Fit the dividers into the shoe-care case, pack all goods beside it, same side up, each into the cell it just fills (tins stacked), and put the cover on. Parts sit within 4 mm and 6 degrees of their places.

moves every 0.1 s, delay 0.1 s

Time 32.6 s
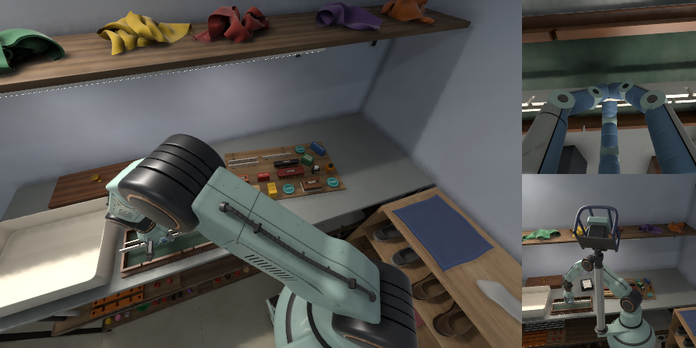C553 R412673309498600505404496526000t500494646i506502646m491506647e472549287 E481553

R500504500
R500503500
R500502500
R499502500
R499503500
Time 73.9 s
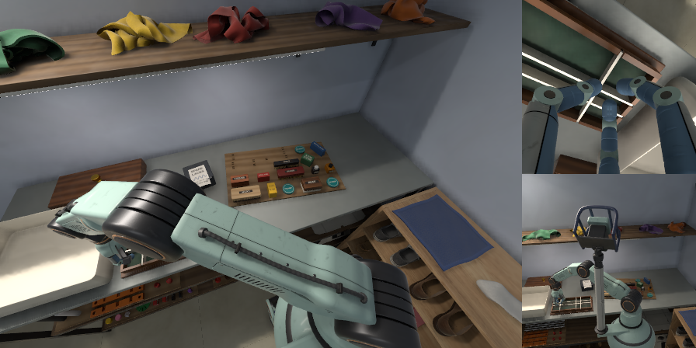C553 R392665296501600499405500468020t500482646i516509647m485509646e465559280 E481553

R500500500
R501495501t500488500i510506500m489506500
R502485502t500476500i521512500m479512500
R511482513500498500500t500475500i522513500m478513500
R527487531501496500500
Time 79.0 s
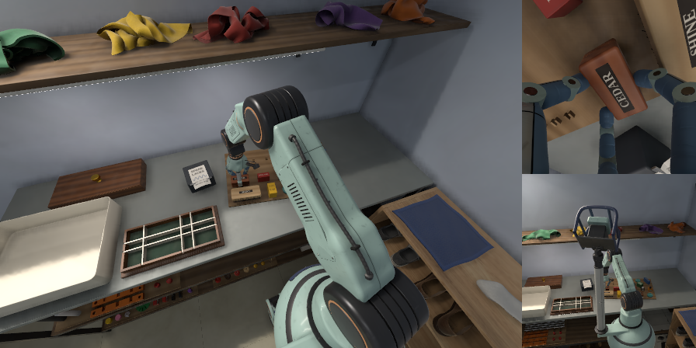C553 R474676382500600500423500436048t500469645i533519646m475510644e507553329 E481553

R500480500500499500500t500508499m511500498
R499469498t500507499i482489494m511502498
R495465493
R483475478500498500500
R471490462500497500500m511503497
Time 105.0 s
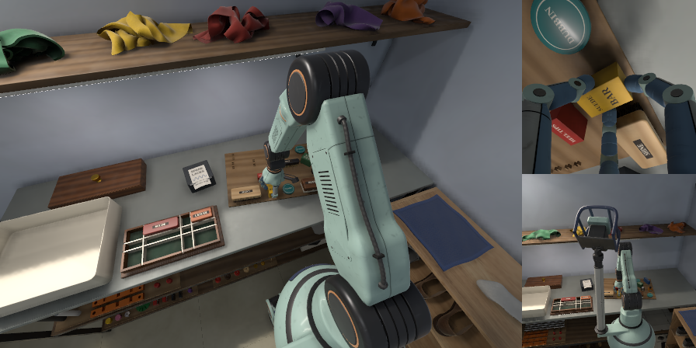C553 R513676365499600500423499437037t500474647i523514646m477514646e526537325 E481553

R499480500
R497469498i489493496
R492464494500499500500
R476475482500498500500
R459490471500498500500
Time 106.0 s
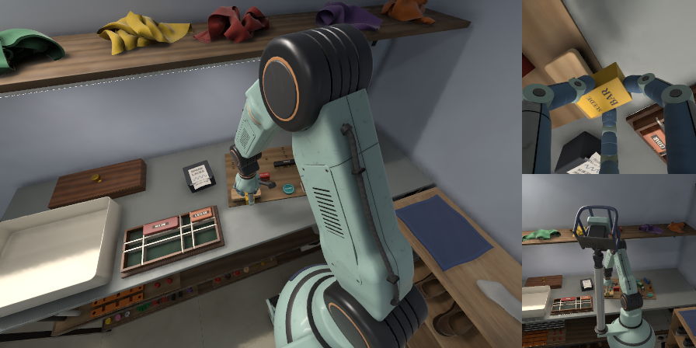C553 R486661346500600500426500433037t500474646i522513646m477514646e514525307 E482553

R451500464500497501500
R450500464499497501500
R449500464499497501500
R449501464
R451501465499498501500
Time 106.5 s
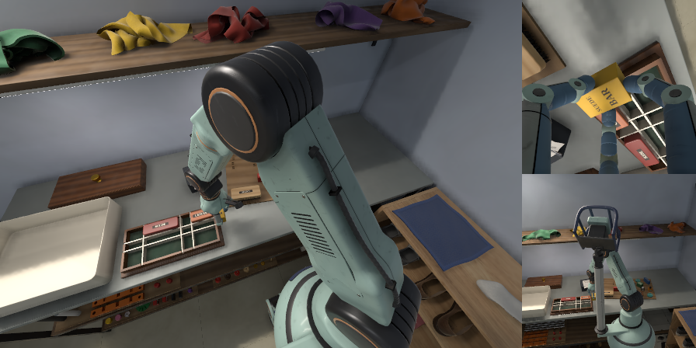C553 R458661326500600500430500429036t500474646i522513646m477513646e499527297 E481553

R451500465499497501500
R454500467
R465500475500498500500
R476500483
R489500492
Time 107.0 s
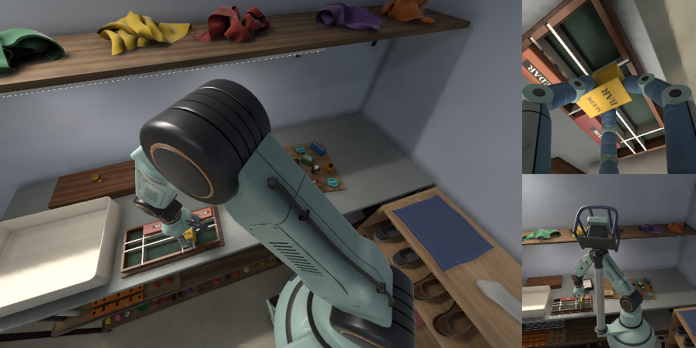C553 R434661308501600500433501426036t500474646i522513646m477513646e486532288 E481553

hold
hold
hold
R500500500500500501500
R500502500
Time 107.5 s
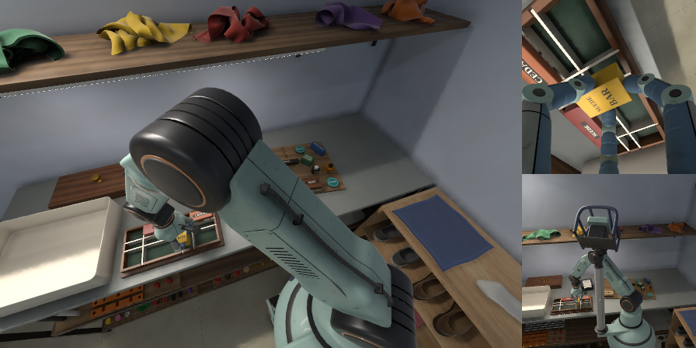C553 R431662306500600500433500426036t500474646i522513646m477513646e485533286 E481553

R501507500499499501500
R501511500
R501512500
R501509500
R501504500
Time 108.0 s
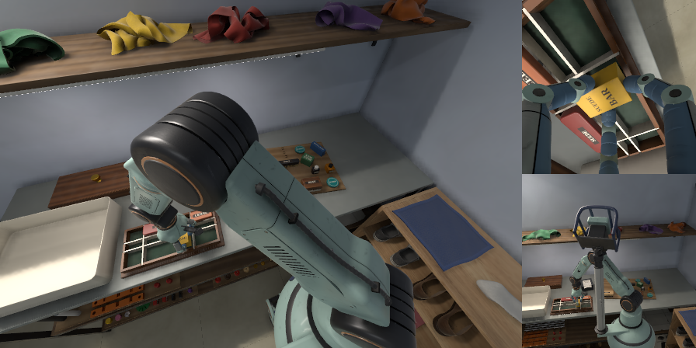C553 R431666306499600499434499425036t500474646i522513646m477513646e483535287 E481553

hold
hold
hold
R499501500502500500500
R499502500
R500504500
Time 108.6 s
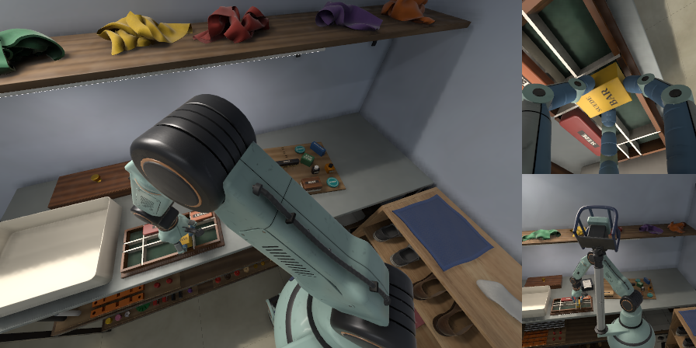C553 R431667306499600500433499425036t500474646i522513646m477513646e483536287 E482553

R500505500500501500500
R500506500
R500505500
R500505500
R500505500
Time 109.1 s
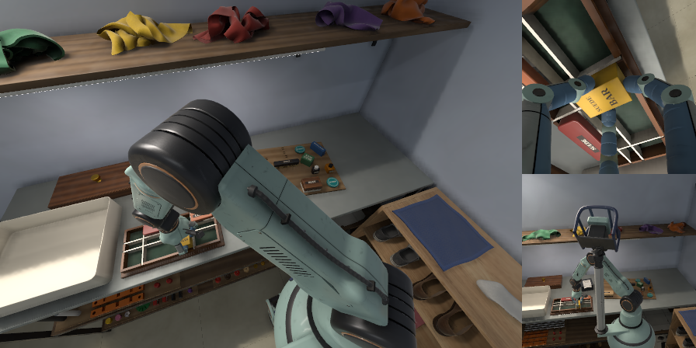C553 R431670306499600501433500426036t500474646i522513646m477513646e482537288 E481553

R500505500i491493496m511491495
R500505500
R500505500
R500505500
R500506500
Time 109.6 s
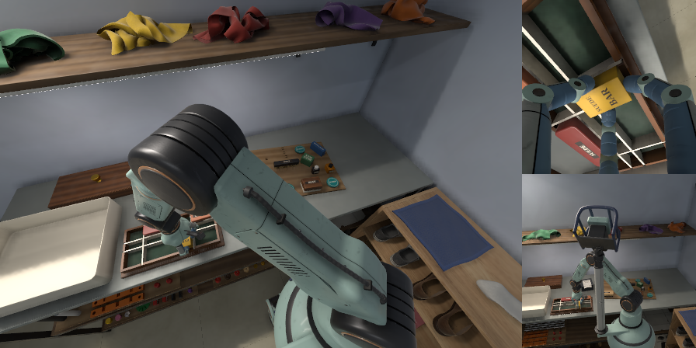C553 R431672306499600501433500426036t500474646i522513646m477513646e480539288 E481553

R500504500
R500502500
hold
hold
Rt500507498i493495497m508493496
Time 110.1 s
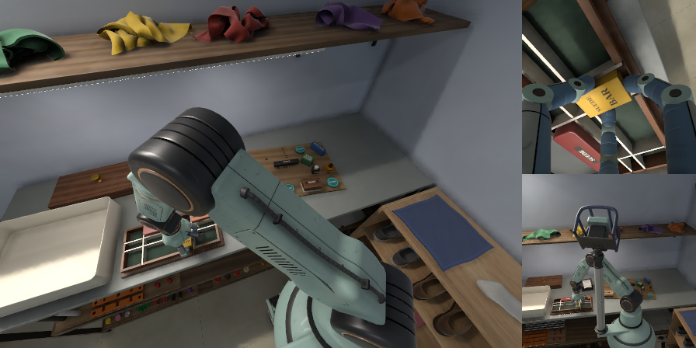C553 R431674306499600501433500426036t500474646i522513646m477513646e479540289 E481553

Rt500502499i498498499m503498499
Rt500499500i501501500m499501500
Rt500497500i503502500m497502500
hold
hold
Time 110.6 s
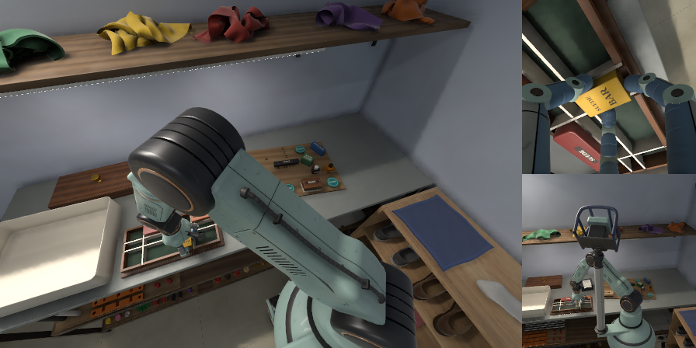C553 R431674306499600501433500426042t500471647i524514646m474514646e479540289 E481553

R500498500t500496500i504503500m496502500
R500490500i505502500
R503481502t500497500m497502500
R517477512500503500500
R533480524500507500500t500499500i501501501
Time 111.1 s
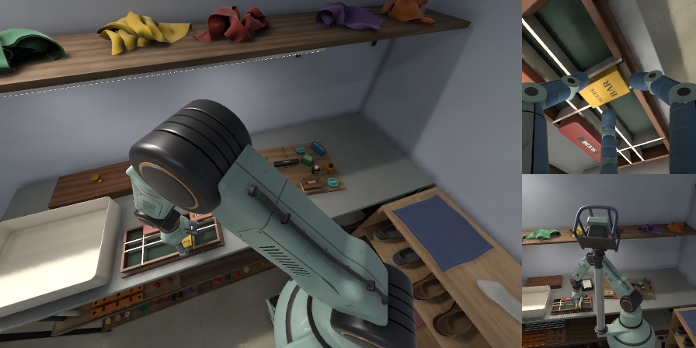C553 R433669307499600501433500426051t500466647i529517646m470517646e482537288 E481553

R544488531500510500500
R549495535500511499500t500506500i496498500m505497500
R551498536500511499500t500502500i498499500m502499500
R551498536500511500500t500505498i493496498m506497498
R551498536500512500500t500505500i496497500m504498500
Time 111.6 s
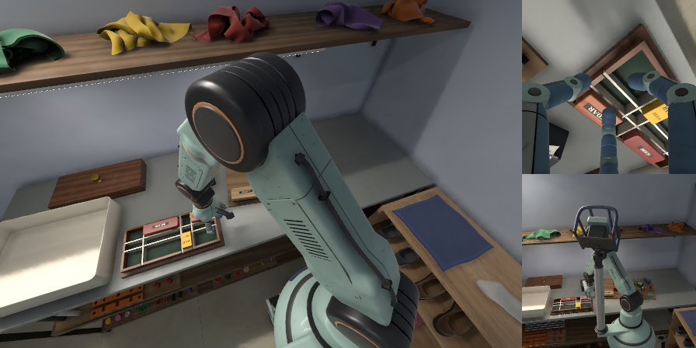C553 R458664325499600501420499441047t500469647i527516647m473515646e496529296 E482553

R550498536500512499500t500504500i496498500
R551498537500511499500t500503501i497498501m502499501
R551498537500511499500t500503500i496498500m504498500
R550498535500511499500t500502499i498499499m503499499
R550498535500511499500t500506498i493496497m508496497
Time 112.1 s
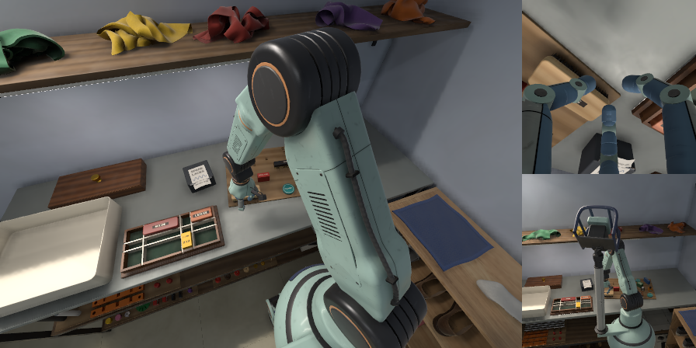C553 R486663345499600500409499460034t500475646i521512646m478513646e512526307 E481553

R550498536500511499500t500501500i498499500m501499500
R551498537501511499500t500503499i495497498m504497498
R550498536501511499500t500497501i503502501m497501501
R550498536500511499500t500501500i498499500m502499500
R551498536500511499500t500505499i494497498m506497498
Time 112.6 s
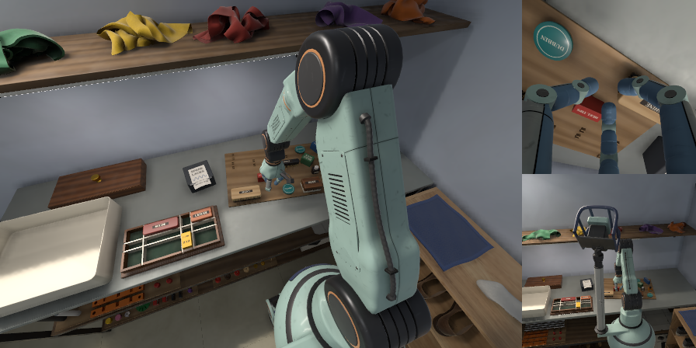C553 R513661364499600500402499480027t500477646i518510645m481511645e527527316 E481553

R550498536500511499500t500508497i490494496m510494496
R550498535500511499500t500497501i504502502m496502502
R551498536501511499500
R551498536501512500500
R550498535500512500500m497502501
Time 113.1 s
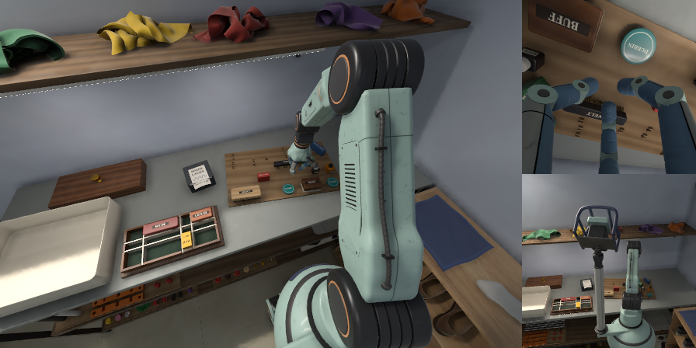C553 R541660384499600500400499501027t500478646i518510646m481511646e542533325 E481553

R548498535500511499500
R546498533500510499500
R535498524501507499500
R523499516501505499500
R511500508
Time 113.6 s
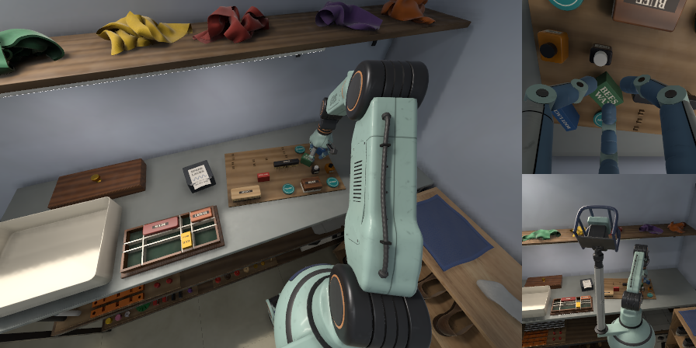C553 R564659401500600499402500519030t500476646i520511647m480512646e555542332 E481553

hold
hold
hold
R501508495500504500500
R503518490500507500500
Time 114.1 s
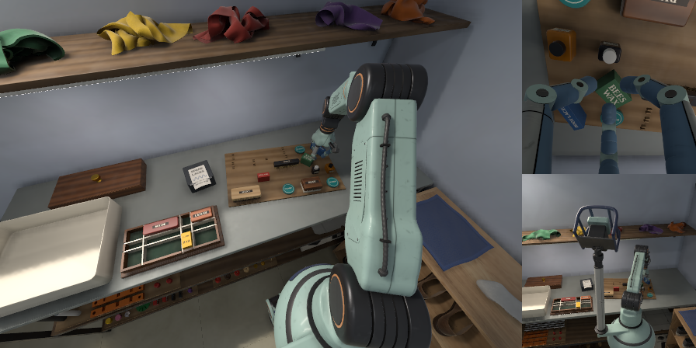C553 R566660402500600500402500521030t500476646i520511647m480512646e556544334 E481553

R504527489500508500500
R504531489500508500500
R502527493500506500500
R500517498
R500508500
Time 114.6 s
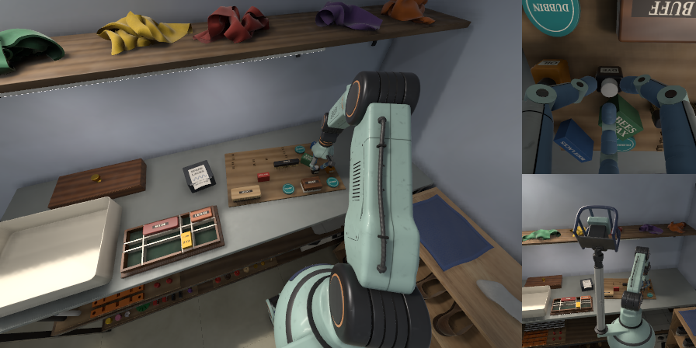C553 R568674397500600500406500534030t500476646i520511647m480512646e558549336 E481553

hold
R500500500
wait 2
R500500499500498500500i501501500
R500500498500496500500t500504500i496498500m504498500
hold
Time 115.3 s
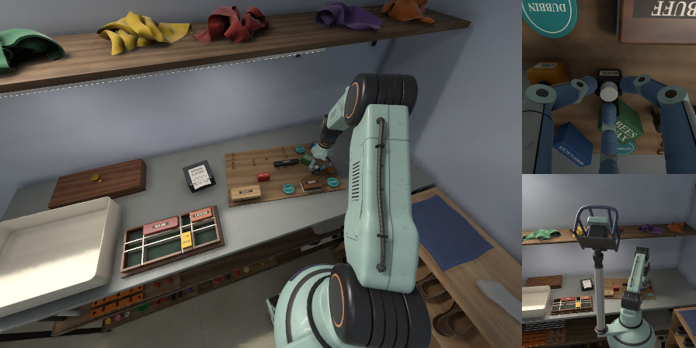C553 R568675397500600500405500532030t500476646i520511647m480512646e558550337 E481553

Rt500504500i496497500m504498500
Rt500504500i495497500m504497500
Rt500504500i495497500m504497500
Rt500499500i499500500m502499500
Rt500505498i494496497m506497497
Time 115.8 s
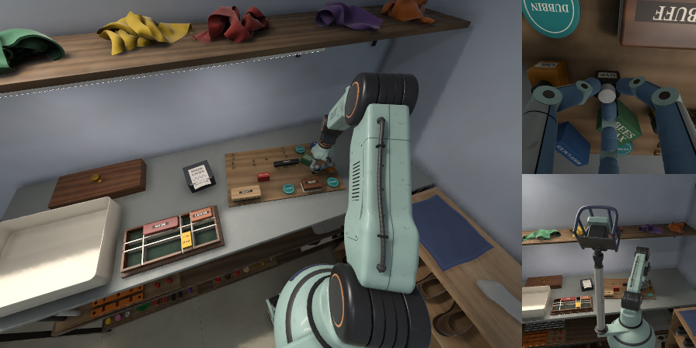C553 R568675397500600500405500530021t500481647i515509648m484509647e558549337 E481553

Rt500509495i488493493m511494493
R500499500t500512495i485492492m514492492
R500490500t500513494i484491490m514492492
R499479500
R496468498
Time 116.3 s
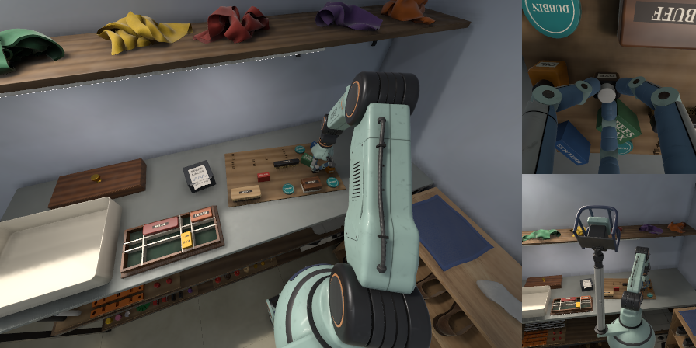C553 R568673396500600500405500530019t500480647i515509647m486508646e558548336 E481553

R490463494
R472474485500499500500
R454490475
R444499470
R444500470500499501500
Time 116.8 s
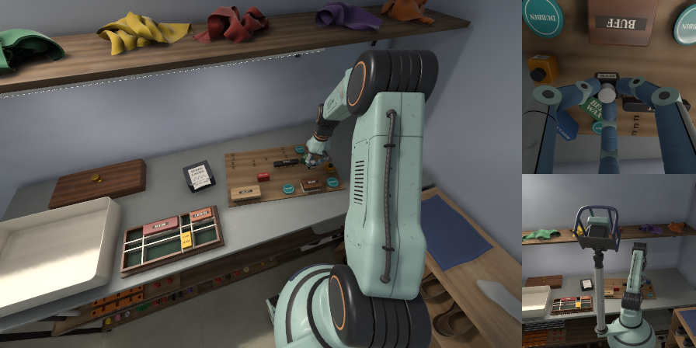C553 R556660390500600500404500529019t500480647i516509647m487508646e550536328 E481553

R443500469499498501500
R443500469
R444501470
R444500470500499501500
R444500470500498501500
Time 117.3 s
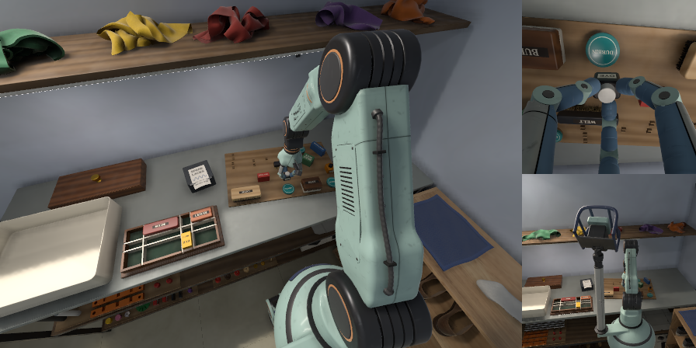C553 R525660373500600500404500528019t500480647i516509647m487508646e535529320 E481553

R443500470
R445500470499499501500
R445500470
R443500469499499501500
R445500470
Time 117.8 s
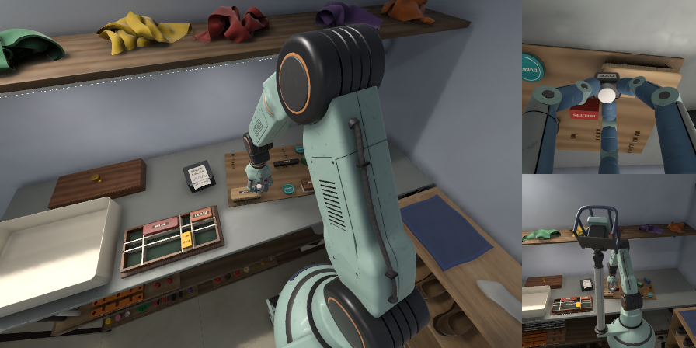C553 R494660356500600500403500525019t500480647i516509647m487508646e519526312 E481553

R445500470500499500500
R444500470500498500500
R444500470499498501500
R444500470
R443500470500499501500
